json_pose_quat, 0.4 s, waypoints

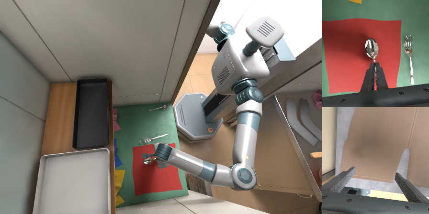R 492 -239 930, 0 0 -100, 0 -100 0, 128. L 587 466 852, 1 -1 -100, 12 -99 1, 6. Base. Camera 697 551 1850, -16 -38 -91, -98 14 12
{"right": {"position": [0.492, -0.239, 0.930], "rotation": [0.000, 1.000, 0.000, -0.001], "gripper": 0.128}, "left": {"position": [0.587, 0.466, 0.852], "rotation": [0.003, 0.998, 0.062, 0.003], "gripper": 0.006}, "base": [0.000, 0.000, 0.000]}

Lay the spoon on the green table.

{"left": {"position": [0.577, 0.488, 0.833], "rotation": [0.002, 1.000, 0.003, -0.004], "gripper": 0.005}}
